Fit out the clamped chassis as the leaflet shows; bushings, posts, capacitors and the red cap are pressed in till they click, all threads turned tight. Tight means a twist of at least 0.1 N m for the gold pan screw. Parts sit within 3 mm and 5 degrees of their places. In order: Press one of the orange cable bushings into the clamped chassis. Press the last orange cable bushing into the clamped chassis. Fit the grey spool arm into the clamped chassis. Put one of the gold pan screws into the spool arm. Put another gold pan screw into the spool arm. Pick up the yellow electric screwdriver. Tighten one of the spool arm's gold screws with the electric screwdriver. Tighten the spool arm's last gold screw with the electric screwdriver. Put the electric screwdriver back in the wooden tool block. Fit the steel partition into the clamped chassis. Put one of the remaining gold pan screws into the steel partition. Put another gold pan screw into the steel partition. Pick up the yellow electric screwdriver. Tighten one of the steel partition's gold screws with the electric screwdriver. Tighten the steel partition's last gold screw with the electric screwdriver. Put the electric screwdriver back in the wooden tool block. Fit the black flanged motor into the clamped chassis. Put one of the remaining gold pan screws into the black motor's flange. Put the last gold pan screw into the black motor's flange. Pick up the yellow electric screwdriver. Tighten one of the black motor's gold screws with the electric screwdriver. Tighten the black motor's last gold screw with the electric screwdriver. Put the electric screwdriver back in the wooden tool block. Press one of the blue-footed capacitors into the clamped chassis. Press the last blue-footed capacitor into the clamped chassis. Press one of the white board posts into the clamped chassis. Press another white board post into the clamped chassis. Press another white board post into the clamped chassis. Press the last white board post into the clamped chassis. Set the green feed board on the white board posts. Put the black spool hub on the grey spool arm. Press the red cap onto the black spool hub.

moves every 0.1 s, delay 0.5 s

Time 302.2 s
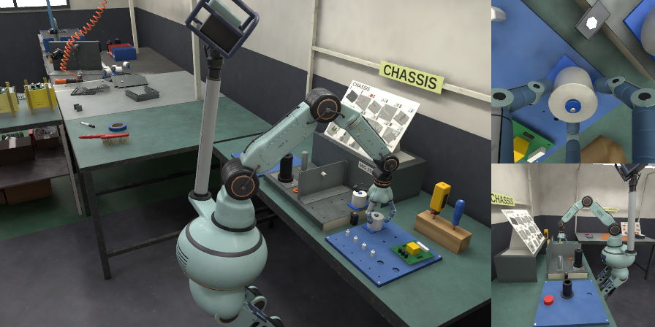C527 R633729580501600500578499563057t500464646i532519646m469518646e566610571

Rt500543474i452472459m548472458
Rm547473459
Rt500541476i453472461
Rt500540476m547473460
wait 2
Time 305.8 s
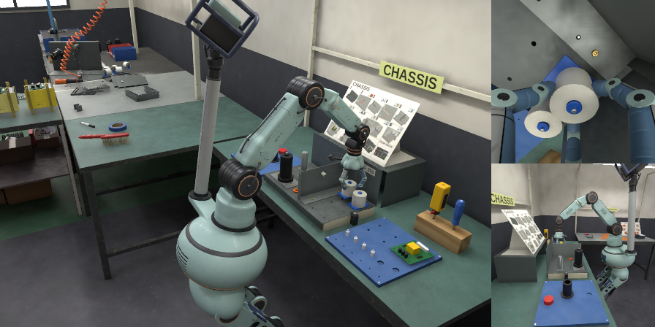C527 R615718625501600500577499564048t500469645i528517646m473517646e554605589

R500503500
R500506500
R500508500
R500511499t500539477i453472460m546472460
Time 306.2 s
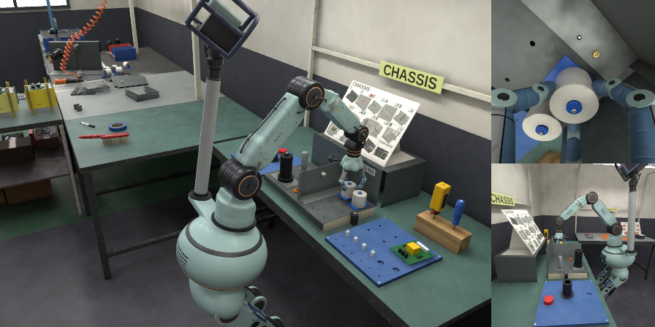C527 R615719625501600500577499564048t500469645i528517646m473517646e554605589

R500514500
R500515500
R500514500i454472462m546473462
R501510500
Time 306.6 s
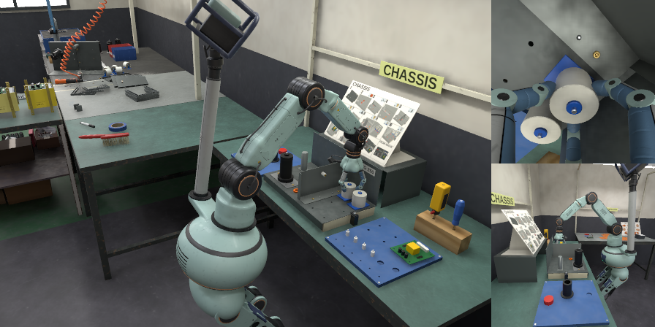C527 R615720625502600501577498564048t500469645i528517645m473517645e555605589

R500506500
R500503500
R500501500t500532485i461477475m538477475
R500500500t500512496i485491495m515491495
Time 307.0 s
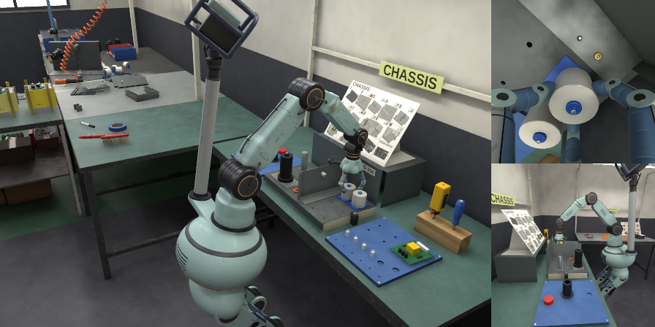C527 R615722626502600501577498564048t500469645i528517645m473516645e555606590

Rt500499500i501500500m500500501
Rt500497500i502501500m498501500
R500501500500501500500t500496500i503502500m497502500
Rt500491501i507504501m492505500
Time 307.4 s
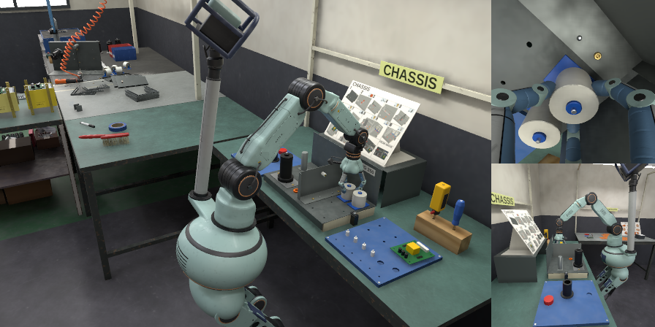C527 R615721626501600500577499564049t500468645i528517646m472516646e555606590

Rt500491501i508504500m491505500
Rt500494501i505502500m494503500
Ri502501500
hold
hold
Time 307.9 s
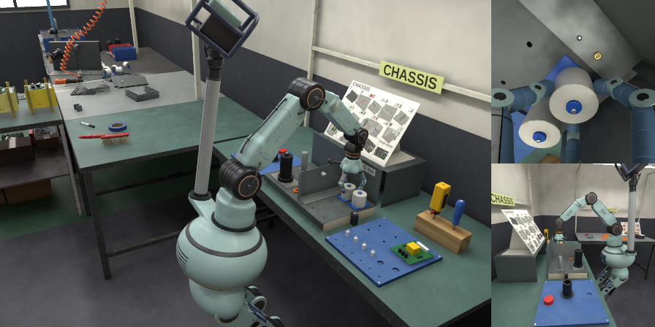C527 R615721626501600500577499564058t500463645i532519646m468519646e555606590

hold
R500494500
R500488500
R500482500
R500480499t500506500i495497500m505497500
R500479496500499500500t500512500i490494500m510494500
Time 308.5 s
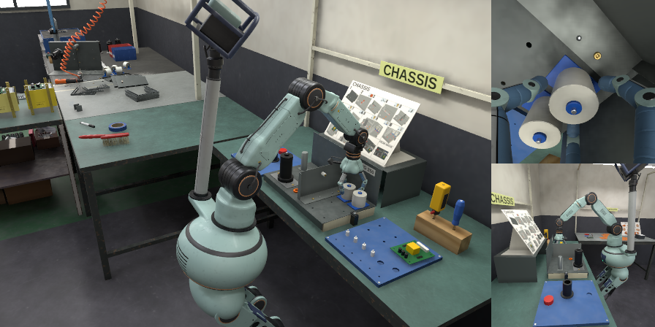C527 R615721626501600500577499564071t500457646i537522646m463522646e555606590

R498480490500498500500t500512500i490494500
R495484477500496500500t500512500i490494500m510494500
R492490464500495501500t500512500i490494500m509494500
R490498456500494501500t500505500i491495500m509494500
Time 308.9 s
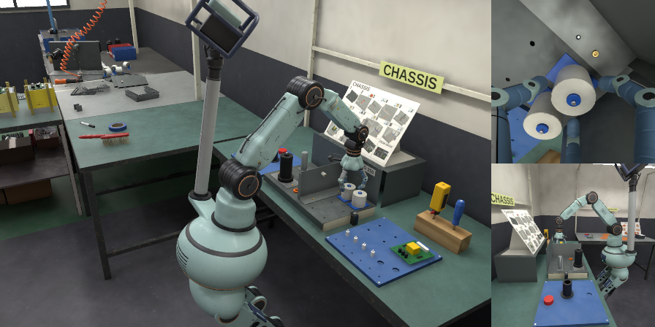C527 R615714625502600500577499564069t500458646i537521646m463521646e552603588

R489506453500493501500t500505500i496498500m504498500
R489511451499493501500i497498500m504498500
R490514452499493500500t500505498i495497498m504498498
R490516452500492500500t500514494i483490491m517491492
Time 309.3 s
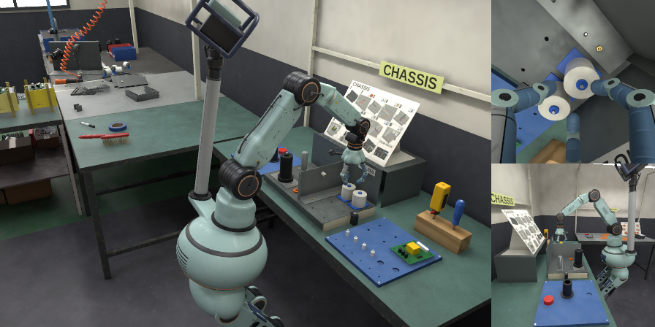C527 R613707616501600501574499568040t500474646i525514647m475514646e548597582

R490516453500492501500t500504499i495497498m505497498
R490518454499493501500t500509496i489493494m512493494
R490521456499493500500t500492504i509505505m492505505
R492524465499494500500
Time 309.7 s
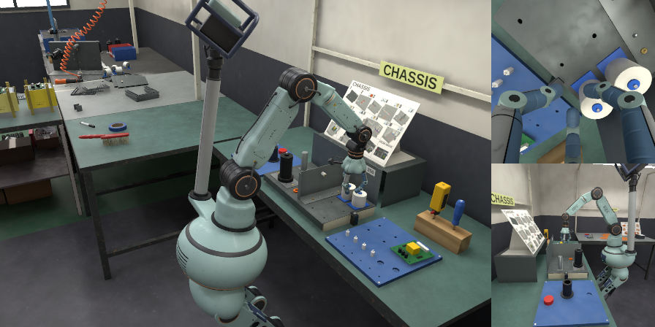C527 R608712595501600501566499575027t500479646i519511646m481511646e545593574

R494524476
R497521487499498500500m496502502
R499515496
R500508500500500500500
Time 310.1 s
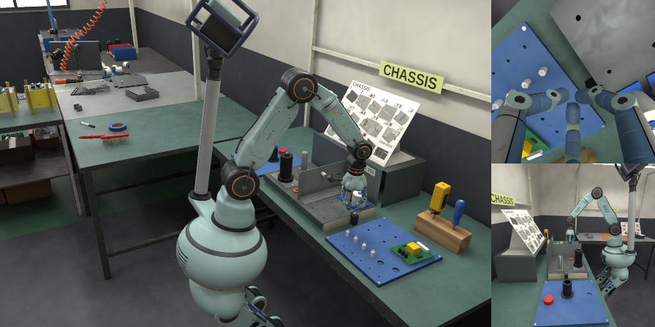C527 R605718577500600501558499581005t500488643i508505641m491505641e546593568

hold
hold
R500503500
R500506500
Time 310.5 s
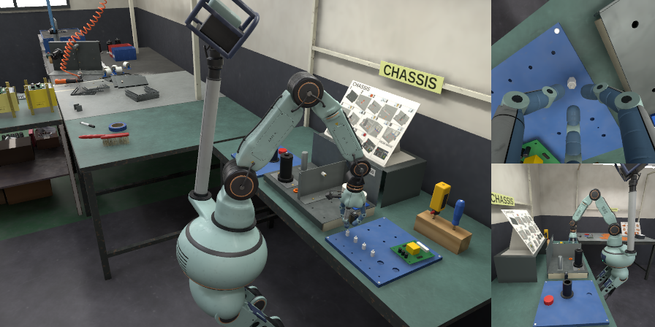C527 R603728568500600500554500584025t500479647i518510646m482510647e551596566

R500508500
R500508500
R500508499500501500500
R500507499
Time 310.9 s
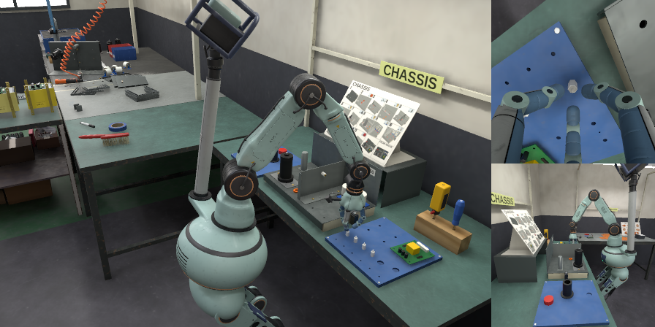C527 R603730568500600500554500584026t500479647i518510646m482510647e552596566

R500507500
R500507500
R500506500
R500504500
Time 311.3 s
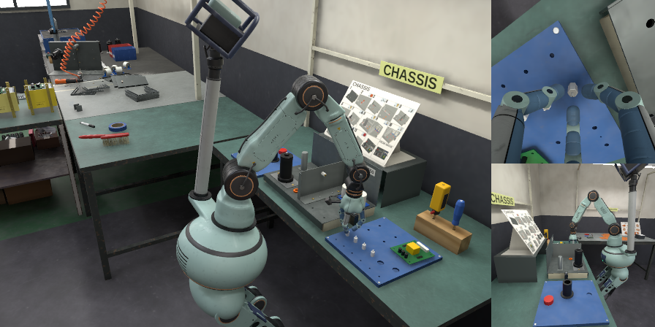C527 R603733568500600500555500584026t500479647i518510646m482510647e555598566

hold
hold
Rt500506500i496498500m505497500
hold
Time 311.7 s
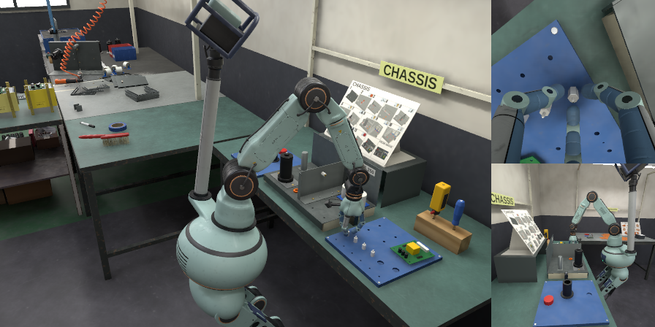C527 R603736568499600500555500584026t500479647i518510646m482510647e557600567

Rt500506500i496498500m505497500
Rt500506500i496498500m505497500
Rt500506500i496498500m505497500
Rt500506500i496498500m505497500
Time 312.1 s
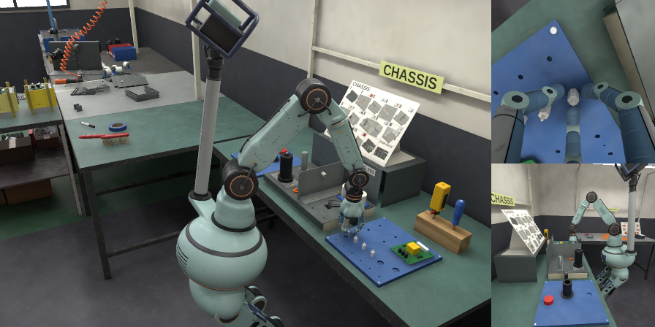C527 R603736568500600500555500584022t500482647i517510647m484509647e557600567

Rt500501499i496497500m501499499
Rt500510495i489494494m512493493
Rt500525483i471483476m531482474
Rt500531477i465480466m537479464
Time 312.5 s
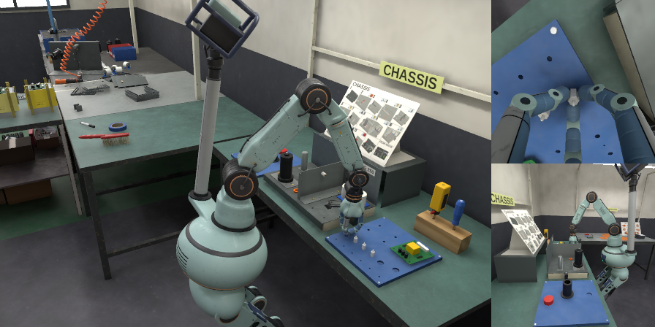C527 R603736568500600500555500584011t500488647i513508647m489507647e557600567

Rt500530478i466480468m536479465
Rt500529479m536479466
Ri467480469
hold
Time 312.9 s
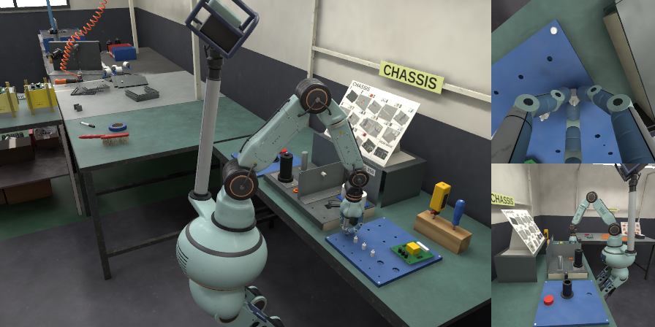C527 R603736568500600500555500584007t500490647i510506646m490506647e557600567

hold
R500495500
R500489501
R500482504
R499478510
R497478523
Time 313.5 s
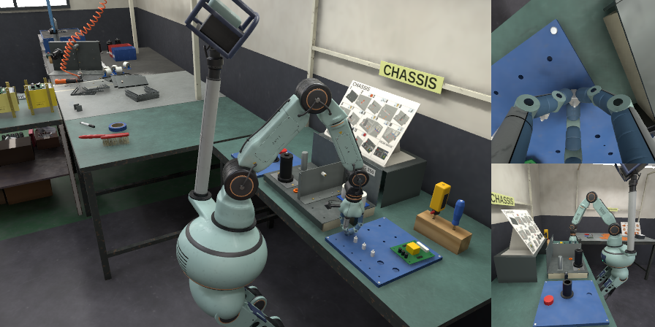C527 R603736568500600500555500584006t500491646i510506646m491506646e557600567

R496479536
R495482544
R495485548500499500500
R495488549t500532476i464478463m539477460
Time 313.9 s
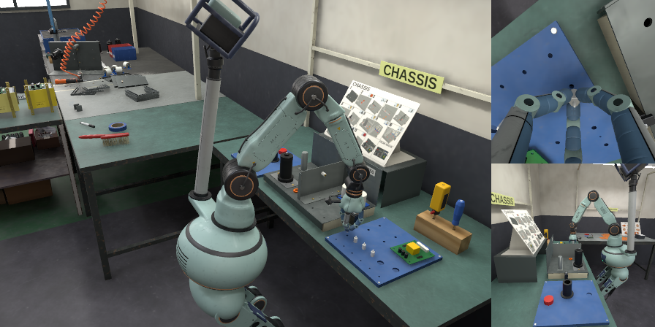C527 R602728571500600500555500584006t500491646i510506646m491506646e552596567

R494490549t500530478i465479466m537478463
R493494549t500533474i462477460m540476457
R493499546t500536470i460476453m542475450
R493506538
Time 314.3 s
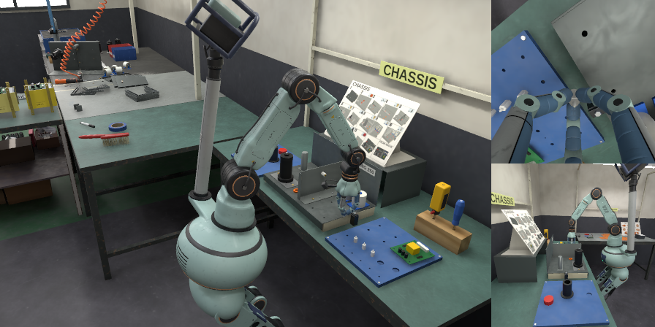C527 R600721588500600500555500584006t500491646i510506646m491506646e545593573

R495511527t500533474i462477460m540477457
R497513514t500529479i466479467m537478464
R499512504t500528480i467480469m535479466
R500507500
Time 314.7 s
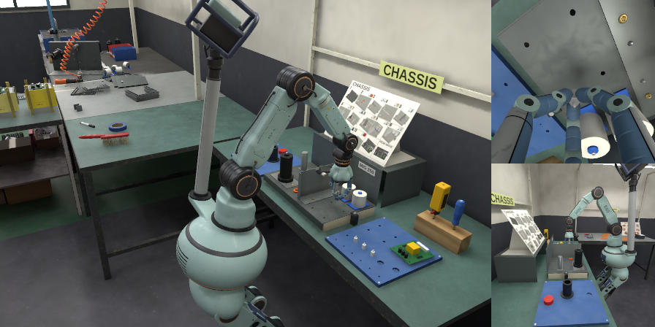C527 R597719609500600500554500584005t500491646i510506646m491506646e544594580

hold
R500500500
hold
hold
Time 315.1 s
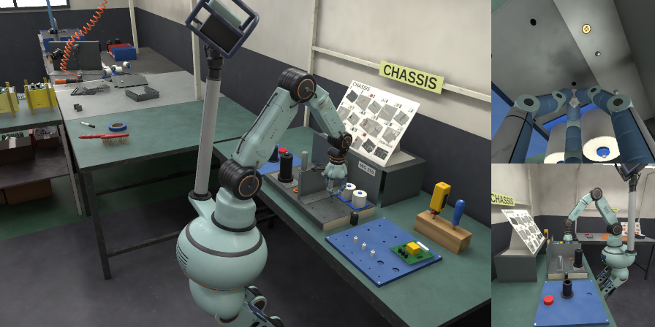C527 R596724617500600500554500584006t500491646i510506646m491506646e546597585

R500504500500500499500
R499507500500500498500
R499506499
R500504499500500499500
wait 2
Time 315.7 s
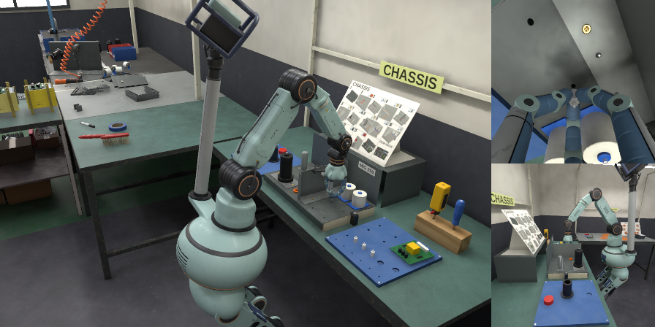C527 R596724617500600500554500584006t500491646i510506646m490506646e547597585

hold
R500501501
R500502501500499500500
R500504500
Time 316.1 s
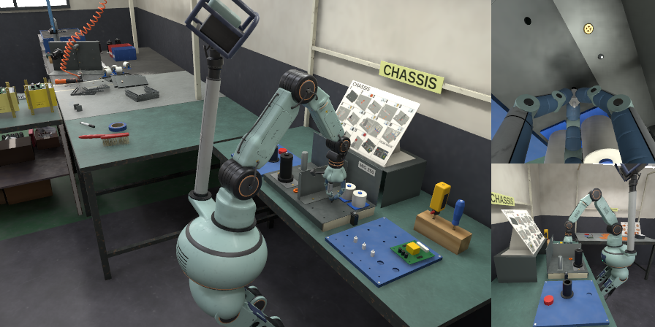C527 R596727616502600500554499584006t500491646i510506646m490506646e547598586

R500506500
R500509500t499530478i465479466m537478463
R500511500
R500511500t499530478
R501514500t500534473i462478460m540477457
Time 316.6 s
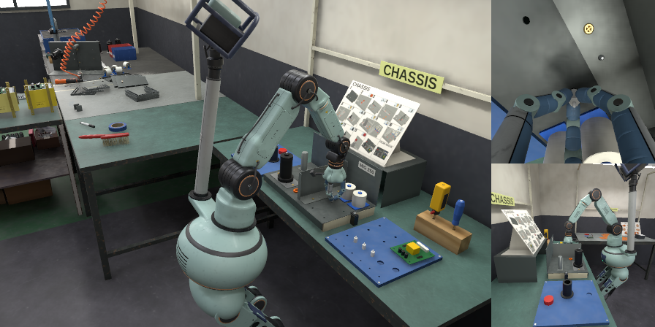C527 R596728617502600500553499585006t500491646i510506646m491506646e547598586

R501515500t500537469i460476454m542476451
Rt500538467i459476451m543475448
R501511501t500537468i459476452
R501506501m543475449
